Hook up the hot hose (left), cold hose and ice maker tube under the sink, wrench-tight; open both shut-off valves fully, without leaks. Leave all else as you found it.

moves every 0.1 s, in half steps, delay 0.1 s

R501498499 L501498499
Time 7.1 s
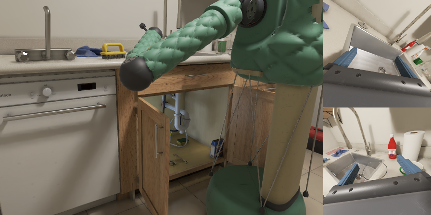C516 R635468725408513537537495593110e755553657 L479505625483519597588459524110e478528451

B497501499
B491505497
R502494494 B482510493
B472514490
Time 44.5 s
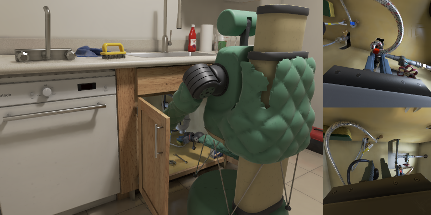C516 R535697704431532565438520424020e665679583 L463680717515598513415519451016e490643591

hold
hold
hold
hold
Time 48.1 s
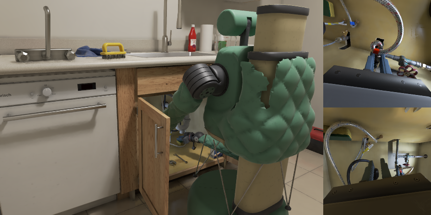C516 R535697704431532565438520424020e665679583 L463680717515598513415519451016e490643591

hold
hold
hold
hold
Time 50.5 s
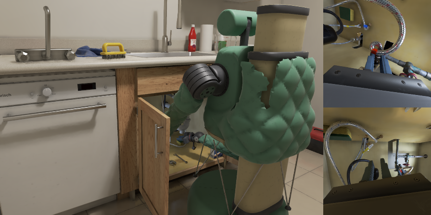C516 R535697704431532565438520424020e665679583 L464680718531593522420538453016e493647589

L494496494447496587500
L496494495457496574510
L499494497473498544509
L503494499494498510500
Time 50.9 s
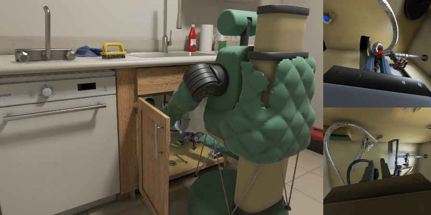C516 R534697704431532565438520424020e665679583 L462680716474596487418471450023e490638597

L502496501514500469500
L506498501530500439500e494524471
L508498502545502415500
L510496504555502407500
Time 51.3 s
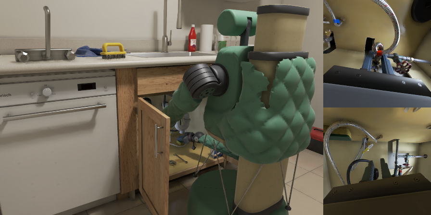C516 R534697704431532565438520424020e665679584 L464680717500600500414499448025e490639596

L507494504556500412500
L505492503549500427484
L503494502530500458500
L503496499508498491500
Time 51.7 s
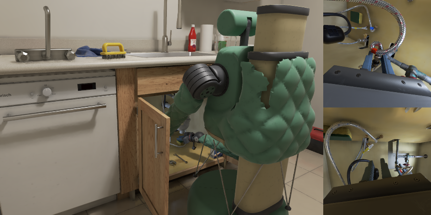C516 R535697704431532565438520424020e665679584 L465679718553578533433563461022e493647589

L500498500485498528500
L497500498465498558500
L495500497450498582500
L494498494446498591500
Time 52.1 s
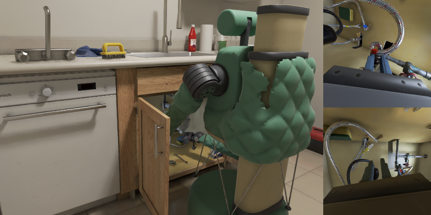C516 R535697704431532565438520424020e665679583 L464680717531593521420537453016e492646589

L494496494449496588500
L496494495457496574500
L498494499473498544500
hold
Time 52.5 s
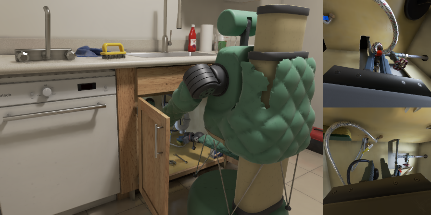C516 R534697704431532565438520424020e665679583 L462680716474596487418471450016e489637597

hold
hold
L503494499502498501510
L504496500503498495509
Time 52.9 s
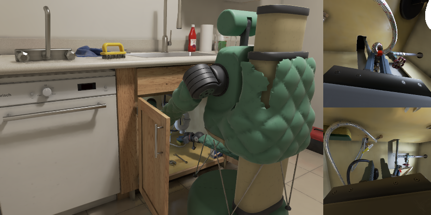C516 R534697704431532565438520424020e665679583 L462680716471595485419468451016e489636599

L506496501515500467500
L505496503530500439500
L505498503546500418500
L510498504555502407500
